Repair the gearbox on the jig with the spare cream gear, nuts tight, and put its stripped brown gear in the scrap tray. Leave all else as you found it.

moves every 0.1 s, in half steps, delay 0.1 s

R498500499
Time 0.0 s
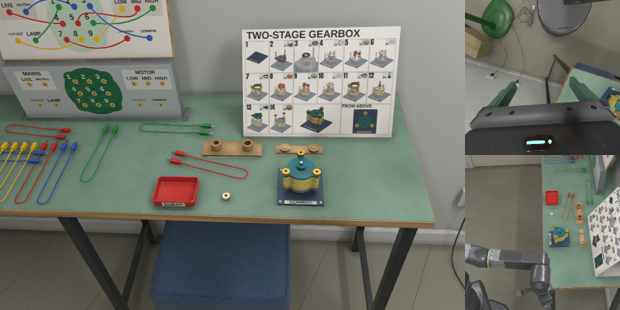C545 R646650390500600500404500471110e614574305

B503503500
B512511500
B523521500
B533529500
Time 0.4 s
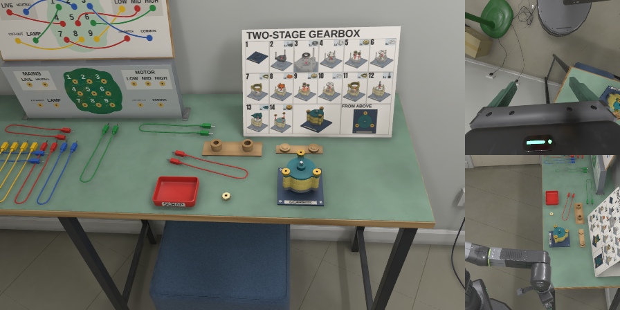C545 R641650393500600500404500471110e608574308

R495500502 B539535500
B542538500
B541538500
B537534501
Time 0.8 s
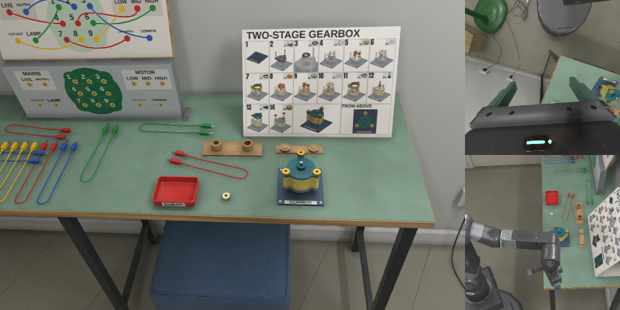C545 R620651405500600500404500471110e587574320

R501498498 B530527501
B520518500
B509508500
hold
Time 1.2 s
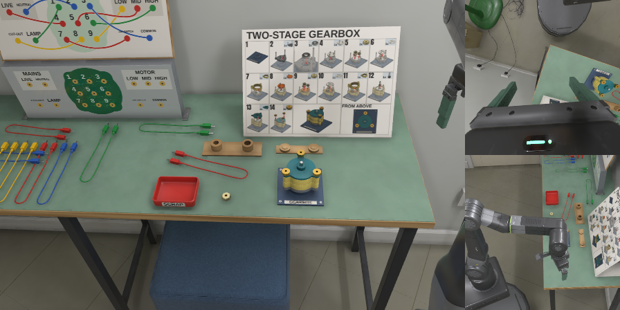C545 R609650412500600500404500471110e577574327

hold
hold
hold
hold
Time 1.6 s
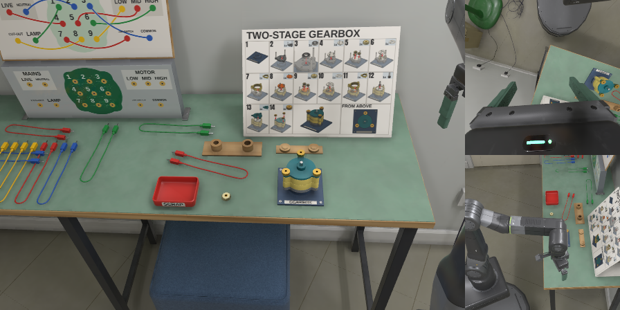C545 R609650412500600500404500471110e577574327

hold
R487508500500508500460
R470520502500520500460
R442538503500538500460
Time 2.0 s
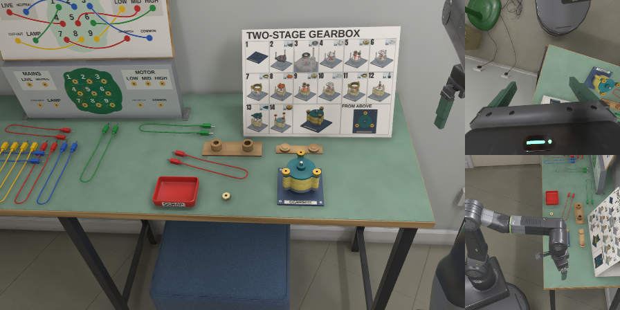C545 R606653412500600500402500478110e576574327

R418556506500554500500
R398574510500572500460
R386584510500588500460
R382580510502596501460
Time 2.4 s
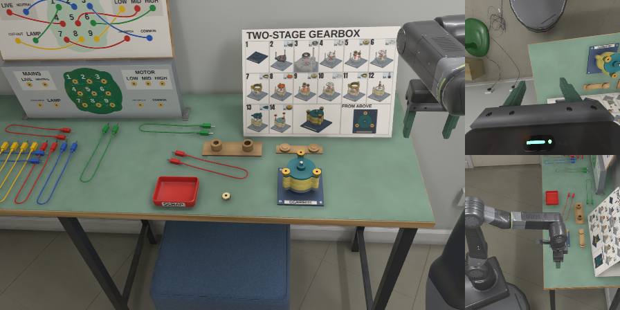C545 R586668414501600499405501530058e572574330

R381566512502598501500
R381546512502598501500
R381526512502598501500
R382510510501598503500
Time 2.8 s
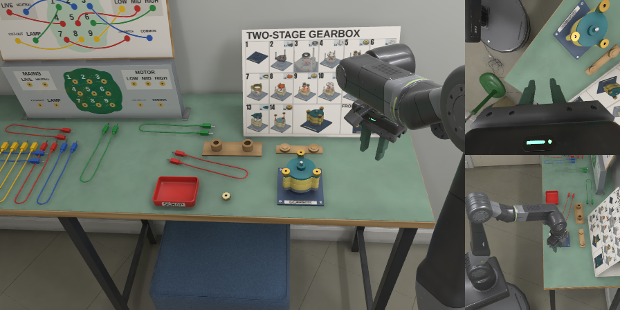C545 R560679417501600500449501586030e565576336

R382502510501598503500
R381500512502596501500
R383498511502592501500
R392498511501582503500
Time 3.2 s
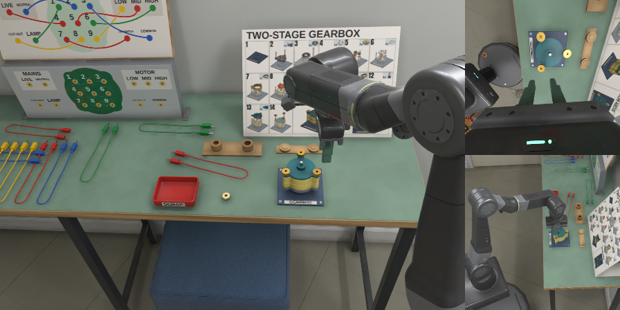C545 R534679420501600500518500598030e556579340

R407496510501566503500
R434496506501546503500
R462498503499528502500
R484498501500512500500
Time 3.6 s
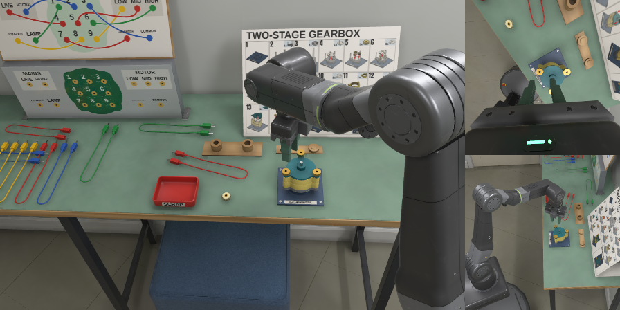C545 R519679421500600500553500585030e550581344

hold
hold
hold
hold
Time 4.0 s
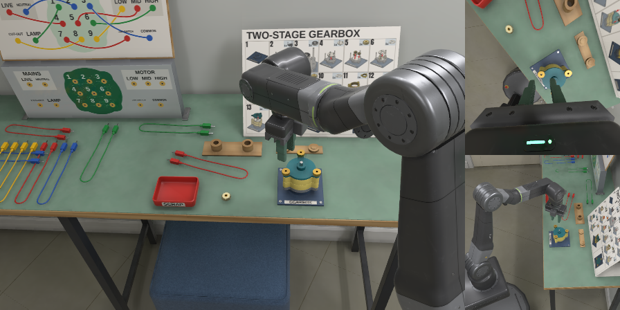C545 R518679421500600500554500584030e550581344

hold
R504498497
hold
hold
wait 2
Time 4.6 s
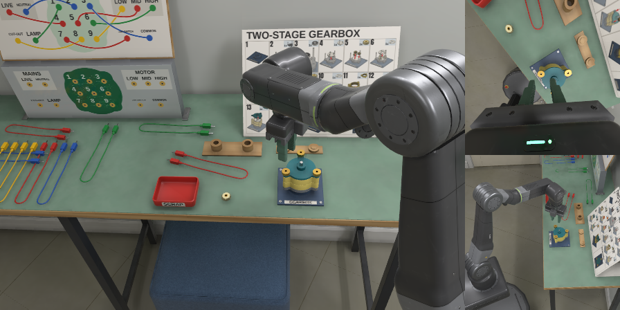C545 R518679421500600500554500584030e550581344

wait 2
R501506494
R500516491
R499532493
R499546497
R501552498
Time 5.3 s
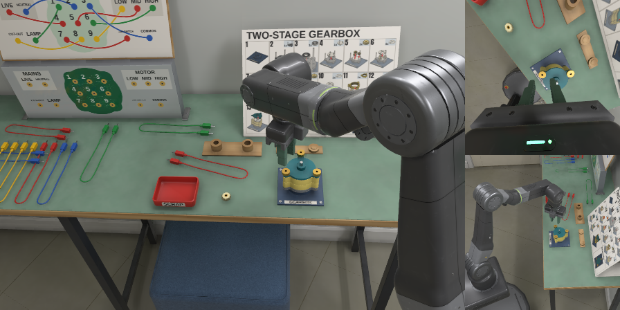C545 R518685420500600500554500584030e548582345

R501548498
R503536499
R503522499
R502510496
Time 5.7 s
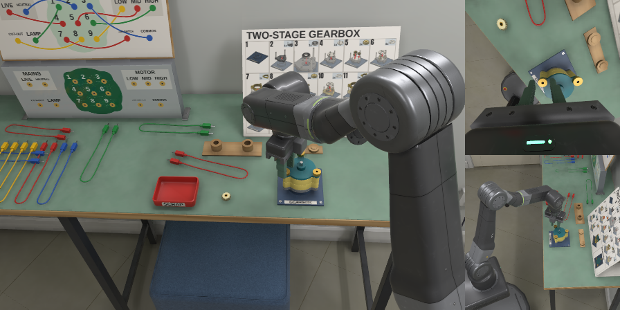C545 R518694420500600500554500584030e546584349

hold
R501498498
R503498499500498500470
hold
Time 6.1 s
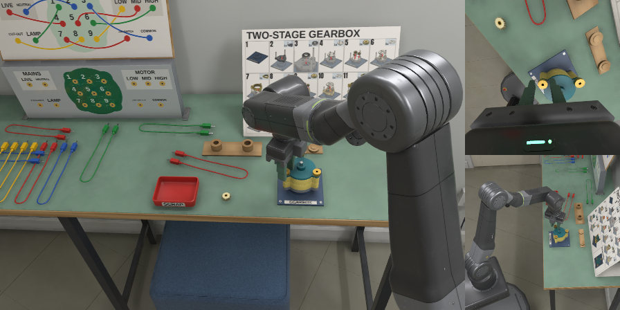C545 R518695420500600500554500584030e546584349

R501498498
hold
hold
hold
R501498498499452502500
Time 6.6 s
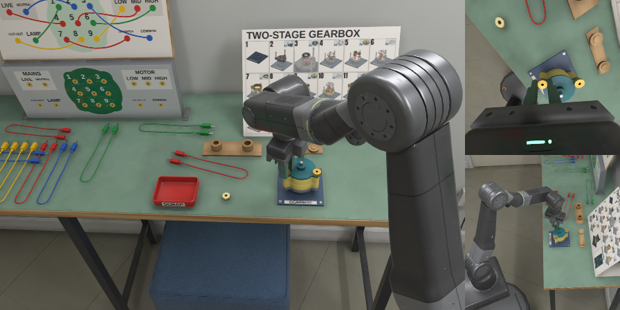C545 R518695420501600500553500585019e546584349

R501498498499402502500
R501498498500382500500
R501498498500380500500
R501498498499380502500
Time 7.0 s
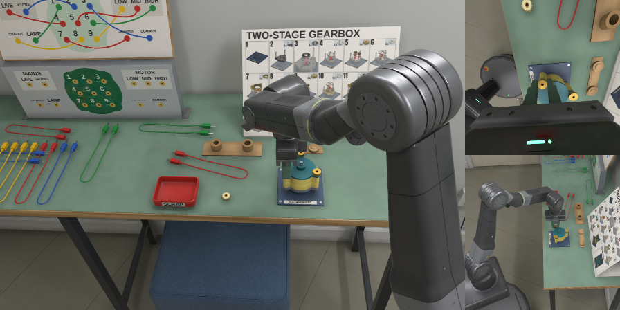C545 R518695420501600500498500600019e546584349

R501498498499380502500
R501498498500380500500
R501498498500382500500
R501498498500382500500
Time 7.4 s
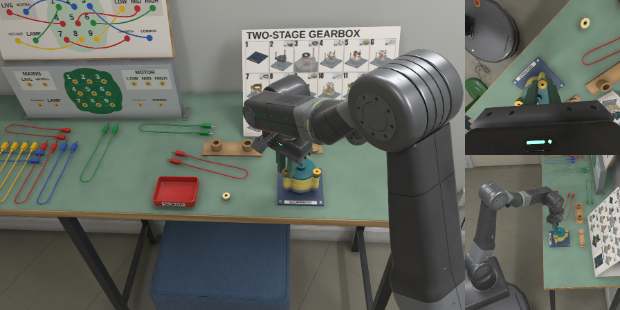C545 R518695420500600500420500560019e546584349

R502498496500380500500
R502498496500380500500
R502498496500380500500
R502498496500380500500
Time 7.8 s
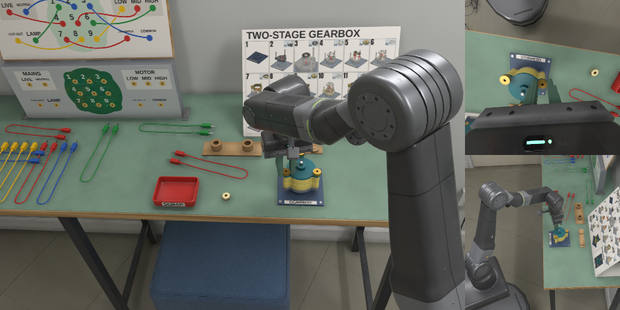C545 R518695420500600500407500464019e546584349

R502498496500380500500
R504498497500382500500
R503498499500382500500
R503498499501380498500
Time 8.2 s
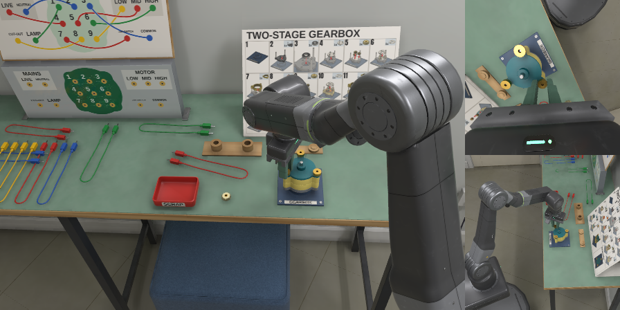C545 R518695420499600500469500405019e546584349

R503498499501380498500
R503498499500380500500
R503498499500380500500
R503498499500382500500
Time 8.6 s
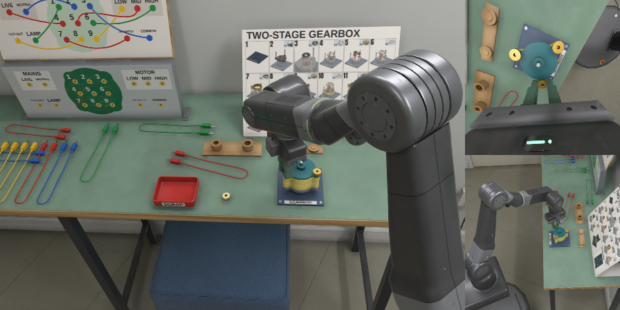C545 R518695420500600500546500411019e546584349

R503500499502382501500
R503500499502380501500
R503498499500388500515
R503498499500430500507
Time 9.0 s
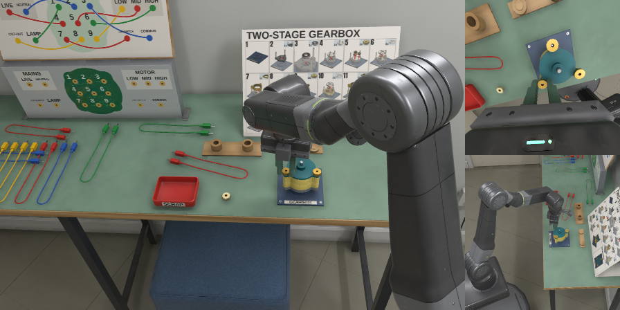C545 R518695420500600500598500481019e546584349

hold
hold
hold
hold
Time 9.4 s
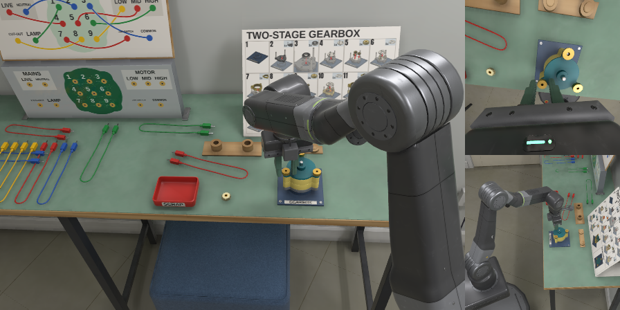C545 R518695420500600500599500512026e546584349

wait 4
R499500497
hold
hold
hold
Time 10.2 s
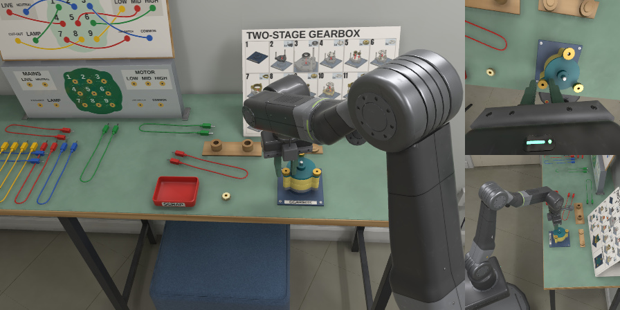C545 R518695420500600500599500511026e546584349

R501498498500548500500
R501498498500598500500
R501498498500618500500
R501498498500620500500
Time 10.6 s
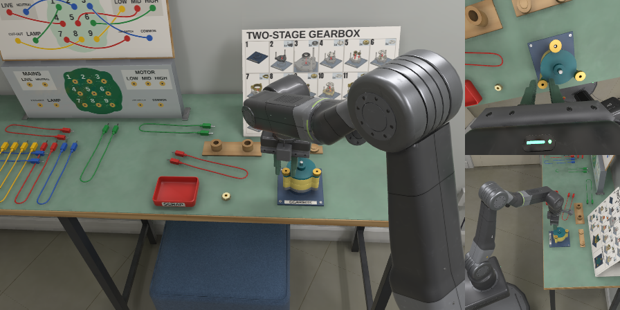C545 R518695420500600500594500465026e546584349

R501498498500620500500
R503498499501618498500
R504498497500618500500
R502500496500620500500
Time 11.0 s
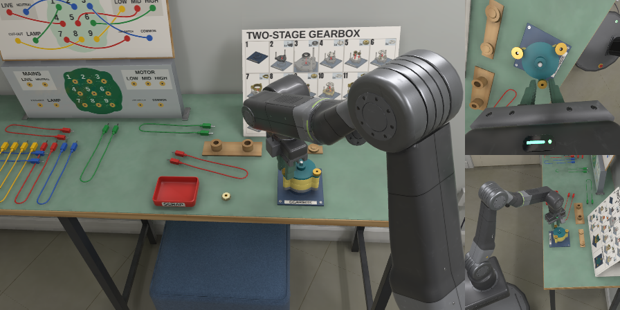C545 R518695420500600500520500402026e546584349

R501498498500620500500
R500498500500620500500
R501498498500620500500
R501500498500618500500
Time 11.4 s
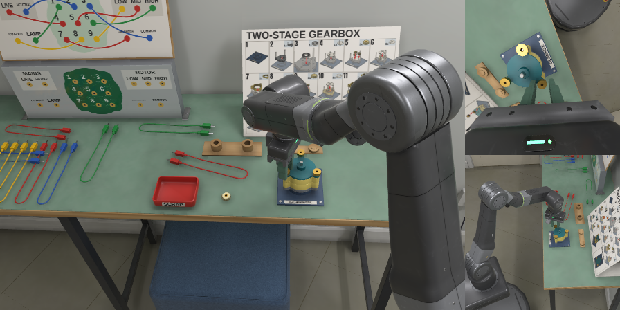C545 R518695420500600500435500424026e546584349

R501500498500618500500
R501498498500620500500
R501498498500620500500
R501498498500620500500
